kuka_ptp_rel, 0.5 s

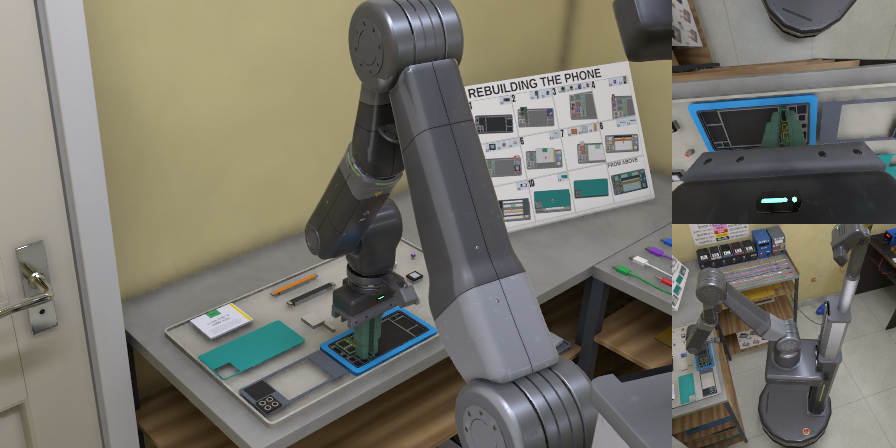R joints -11 45 101 0 34 -12, 498 16 22, 0 0 -100, -38 93 0, 10. Torso joints 503. Base. Camera -556 429 866, 83 -28 -48, -32 -95 1

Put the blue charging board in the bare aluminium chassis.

PTP_REL {A1 0.06, A2 -0.41, A3 -0.09, A4 0.00, A5 0.51, A6 -0.06}
GRIP(15.9)
